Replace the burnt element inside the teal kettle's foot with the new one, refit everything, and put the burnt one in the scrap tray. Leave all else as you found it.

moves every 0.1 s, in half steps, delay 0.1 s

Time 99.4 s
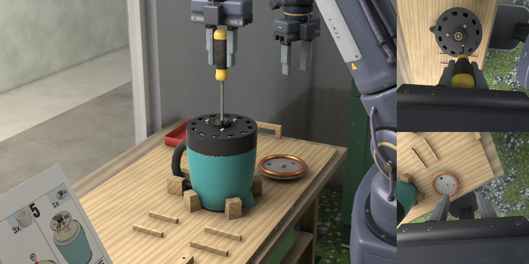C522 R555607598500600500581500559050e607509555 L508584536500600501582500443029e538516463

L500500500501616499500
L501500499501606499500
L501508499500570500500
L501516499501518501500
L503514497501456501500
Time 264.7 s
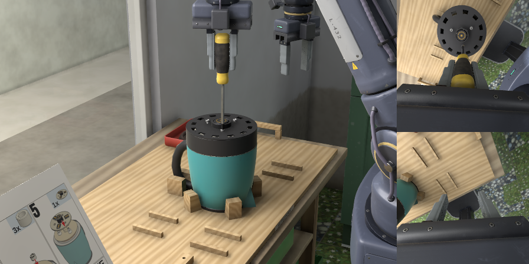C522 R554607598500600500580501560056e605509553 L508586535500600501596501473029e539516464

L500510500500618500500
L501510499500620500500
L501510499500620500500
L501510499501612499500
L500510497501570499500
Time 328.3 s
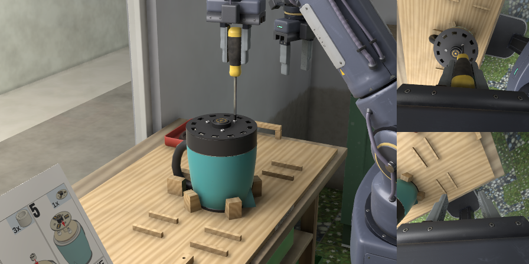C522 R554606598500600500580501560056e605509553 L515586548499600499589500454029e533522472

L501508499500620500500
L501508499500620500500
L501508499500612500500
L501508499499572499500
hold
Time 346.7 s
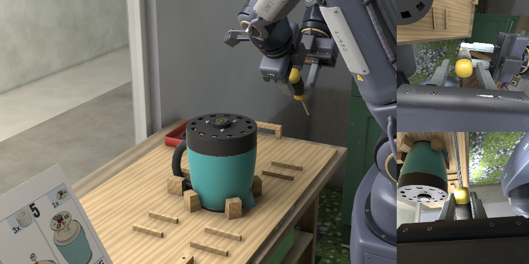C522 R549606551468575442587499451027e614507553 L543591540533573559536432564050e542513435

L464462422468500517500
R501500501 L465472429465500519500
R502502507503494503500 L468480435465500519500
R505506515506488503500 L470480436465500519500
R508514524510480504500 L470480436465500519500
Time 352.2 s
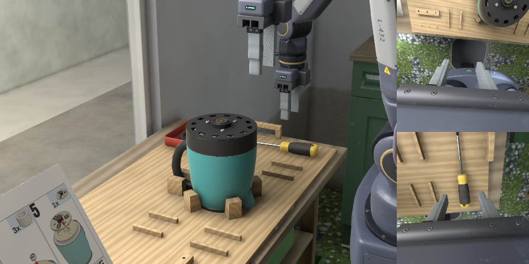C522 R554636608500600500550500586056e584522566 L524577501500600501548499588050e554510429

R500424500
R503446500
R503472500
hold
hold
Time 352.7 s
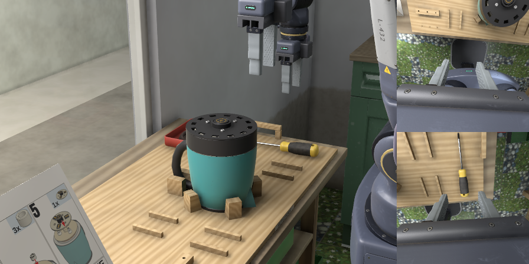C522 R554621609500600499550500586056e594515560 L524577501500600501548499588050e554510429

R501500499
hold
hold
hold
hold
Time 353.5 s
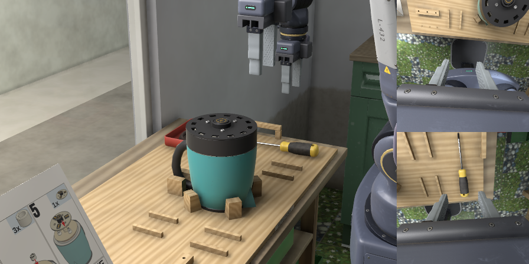C522 R554621609500600499550500586056e593515560 L524577501500600501548499588050e554510429

done
